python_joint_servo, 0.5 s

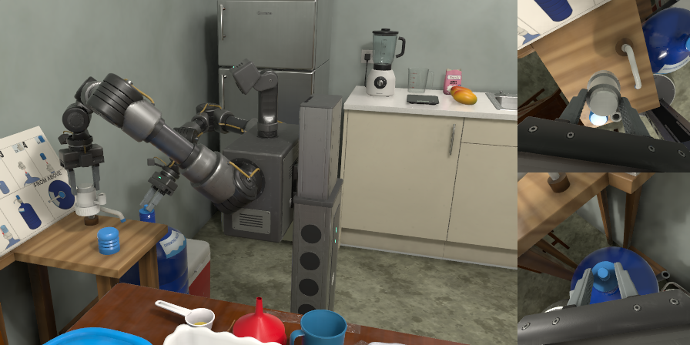R joints 95 28 -97 126 -47 -28 -57, 493 -12 760, 40 58 -71, 83 -56 0, 36. L joints 141 28 -129 98 -74 42 114, 514 285 933, 0 0 -100, -58 -81 0, 55. Torso joints 485. Base. Camera -359 1429 1458, 28 -90 -33, -96 -29 1
right.servo_j([1.659, 0.491, -1.701, 2.206, -0.821, -0.487, -0.992])
right.gripper.move(0.036)
left.servo_j([2.466, 0.495, -2.257, 1.712, -1.297, 0.726, 1.992])
left.gripper.move(0.055)
torso.move(0.485)
base.move(0.000, 0.000, 0.000)

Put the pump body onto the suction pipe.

right.servo_j([1.697, 0.524, -1.689, 2.253, -0.845, -0.464, -0.953])
right.gripper.move(0.041)
left.servo_j([2.456, 0.471, -2.223, 1.720, -1.295, 0.729, 2.042])
left.gripper.move(0.049)
